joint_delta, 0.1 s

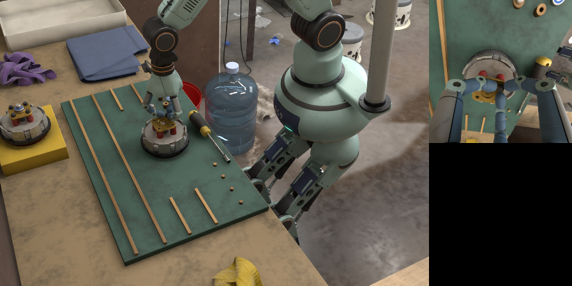R joints 1 19 108 1 44 -164, 442 -3 104, 0 1 -100, -96 29 1, 15, tips 0 -15 133, 14 8 133, -13 7 132. Torso joints 228. Base. Camera 785 989 940, -33 -67 -67, -90 44 0

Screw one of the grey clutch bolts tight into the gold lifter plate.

R499500499497501521492t500505500i496498500m504498501 B500500500
